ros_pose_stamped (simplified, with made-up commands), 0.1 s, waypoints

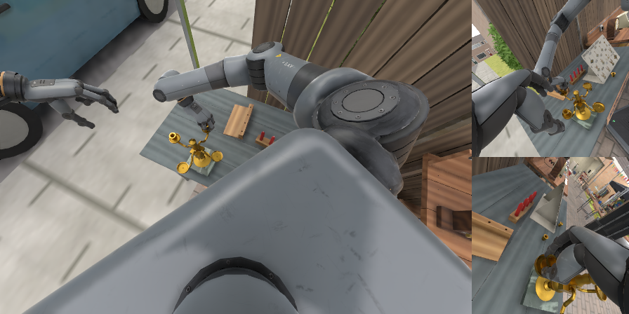R 503 -154 208, -2 3 -100, -94 -35 1, 20, tips 16 28 123, 25 63 125, 6 65 124, -13 40 62. L 553 129 447, -26 -19 -95, 0 98 -20, 67, tips 17 -5 124, 27 -88 125, 6 -88 125, -13 -41 67. Base. Head -35 69. Camera 96 -32 832, 30 -21 -93, -58 -82 0
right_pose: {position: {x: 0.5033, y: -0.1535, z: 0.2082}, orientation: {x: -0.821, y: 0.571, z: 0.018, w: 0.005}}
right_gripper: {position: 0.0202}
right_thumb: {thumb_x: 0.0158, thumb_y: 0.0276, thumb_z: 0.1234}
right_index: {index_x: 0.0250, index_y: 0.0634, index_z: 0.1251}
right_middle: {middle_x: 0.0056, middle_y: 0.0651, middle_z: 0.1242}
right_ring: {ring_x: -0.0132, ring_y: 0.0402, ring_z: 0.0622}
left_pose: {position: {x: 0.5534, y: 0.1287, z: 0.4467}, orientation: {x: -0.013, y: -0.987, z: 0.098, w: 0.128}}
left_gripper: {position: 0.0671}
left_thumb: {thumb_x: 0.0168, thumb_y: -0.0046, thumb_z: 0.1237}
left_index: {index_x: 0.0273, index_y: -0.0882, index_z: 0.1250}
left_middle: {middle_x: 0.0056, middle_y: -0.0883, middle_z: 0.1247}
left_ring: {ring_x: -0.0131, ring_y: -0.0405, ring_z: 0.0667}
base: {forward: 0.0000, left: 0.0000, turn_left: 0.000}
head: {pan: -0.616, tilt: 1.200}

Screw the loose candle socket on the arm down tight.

right_pose: {position: {x: 0.5031, y: -0.1539, z: 0.2082}, orientation: {x: -0.698, y: 0.716, z: 0.015, w: 0.004}}
right_gripper: {position: 0.0055}
right_thumb: {thumb_x: 0.0174, thumb_y: 0.0390, thumb_z: 0.1207}
right_index: {index_x: 0.0250, index_y: 0.0573, index_z: 0.1236}
right_middle: {middle_x: 0.0056, middle_y: 0.0617, middle_z: 0.1228}
right_ring: {ring_x: -0.0132, ring_y: 0.0402, ring_z: 0.0597}
left_pose: {position: {x: 0.5536, y: 0.1287, z: 0.4463}, orientation: {x: -0.015, y: -0.987, z: 0.093, w: 0.129}}
left_gripper: {position: 0.0674}
left_thumb: {thumb_x: 0.0171, thumb_y: -0.0046, thumb_z: 0.1238}
left_index: {index_x: 0.0270, index_y: -0.0884, index_z: 0.1250}
left_middle: {middle_x: 0.0056, middle_y: -0.0881, middle_z: 0.1247}
left_ring: {ring_x: -0.0133, ring_y: -0.0406, ring_z: 0.0658}
base: {forward: 0.0000, left: 0.0000, turn_left: -0.001}
